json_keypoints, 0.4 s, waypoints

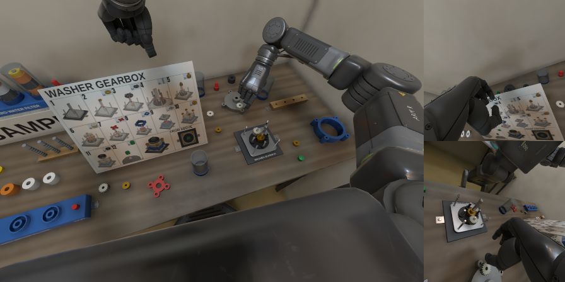R 461 -251 110, 4 5 -100, -75 67 1, 21, tips 15 21 125, 15 72 126, 6 44 74, -10 40 66, -22 39 60. L 458 56 343, 0 -1 -100, -91 -42 0, 6, tips 17 -32 106, 18 -62 108, 6 -44 75, -10 -40 66, -22 -39 59. Base. Head -12 59. Camera 72 -16 566, 48 -11 -87, -21 -98 0
{"right": {"points": [457.0, -257.2, 229.5, 476.7, -264.4, 109.6, 445.8, -236.8, 110.0], "thumb": [15.1, 21.4, 124.5], "index": [15.0, 71.9, 125.8], "middle": [6.3, 43.6, 74.3], "ring": [-9.7, 40.2, 65.9], "little": [-21.7, 39.5, 59.8]}, "left": {"points": [457.9, 57.2, 463.0, 446.5, 51.0, 343.0, 469.7, 61.8, 343.0], "thumb": [17.3, -32.3, 106.5], "index": [18.0, -62.3, 107.7], "middle": [6.3, -43.6, 74.5], "ring": [-10.1, -40.1, 66.2], "little": [-21.7, -38.9, 59.4]}, "base": [0.0, 0.0, 0.000], "head": [-0.208, 1.027]}

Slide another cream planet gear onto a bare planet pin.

{"right": {"points": [509.2, -242.0, 180.7, 527.6, -254.6, 61.0, 503.8, -220.4, 60.9], "thumb": [15.2, 21.4, 124.5], "index": [14.9, 72.0, 125.8], "middle": [6.2, 43.5, 74.3], "ring": [-9.8, 40.7, 66.0], "little": [-21.6, 39.5, 59.9]}, "left": {"points": [457.6, 57.7, 463.1, 446.2, 51.5, 343.2, 469.4, 62.3, 343.1], "thumb": [17.3, -32.1, 106.6], "index": [18.0, -62.4, 107.8], "middle": [6.3, -43.3, 74.1], "ring": [-10.1, -40.2, 66.4], "little": [-20.8, -38.8, 59.3]}, "base": [-0.1, 0.0, 0.000]}
